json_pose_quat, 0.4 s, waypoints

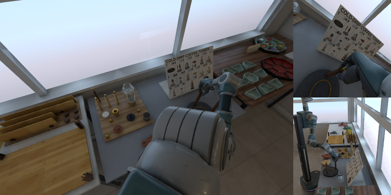R 29 -695 167, -1 1 -100, 68 -73 -2, 6, tips 14 32 125, 17 60 126, 7 45 70, -10 41 62, -22 41 55. Base. Head -61 53. Camera 84 -72 804, 29 -53 -80, -88 -48 0
{"arm": {"position": [0.029, -0.695, 0.167], "rotation": [0.008, -0.931, -0.366, 0.002], "gripper": 0.006, "thumb": [0.014, 0.032, 0.125], "index": [0.017, 0.060, 0.126], "middle": [0.007, 0.045, 0.070], "ring": [-0.010, 0.041, 0.062], "little": [-0.022, 0.041, 0.055]}, "base": [0.000, 0.000, 0.000], "head": [-1.070, 0.921]}

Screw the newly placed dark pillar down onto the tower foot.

{"arm": {"gripper": 0.013, "thumb": [0.015, 0.027, 0.125], "index": [0.015, 0.066, 0.126], "ring": [-0.010, 0.042, 0.061], "little": [-0.021, 0.041, 0.055]}, "head": [-1.069, 0.921]}
